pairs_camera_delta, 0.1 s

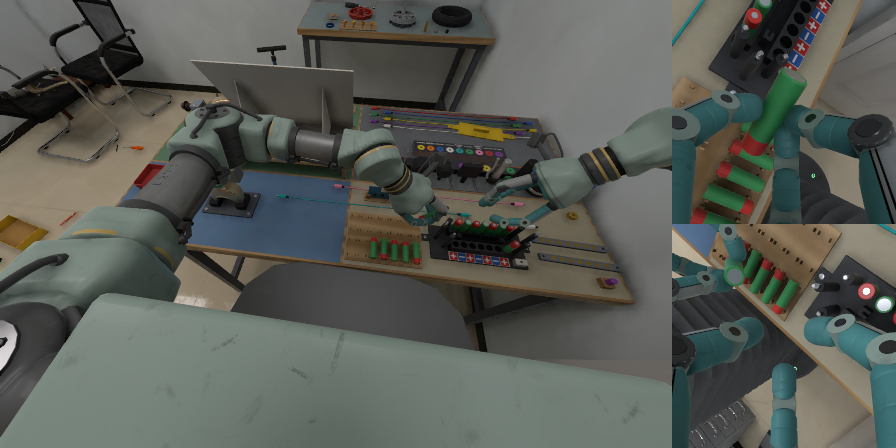R 345 -38 495, -57 35 74, 81 39 44, 32, tips 0 -24 146, 21 12 147, -21 12 146. L 230 -17 537, 68 44 59, 60 12 -79, 10, tips 0 9 145, 21 -12 146, -6 -1 145. Base. Camera 615, 0 -51 -86

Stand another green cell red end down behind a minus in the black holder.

R: position x=-41 y=-9 z=-3 rotation rx=+1.0 ry=-7.8 rz=+4.7 grip=-1 thumb thumb_x=+0 thumb_y=+0 thumb_z=+1 index index_x=+0 index_y=+0 index_z=+0 middle middle_x=-1 middle_y=+0 middle_z=+0 | L: position x=+11 y=-4 z=-5 rotation rx=+2.5 ry=+4.0 rz=+2.9 grip=-10 thumb thumb_x=+0 thumb_y=-9 thumb_z=-5 index index_x=-16 index_y=+10 index_z=-8 middle middle_x=+14 middle_y=+6 middle_z=-9 | base forward=+0 left=+0 turn_left=+0.0
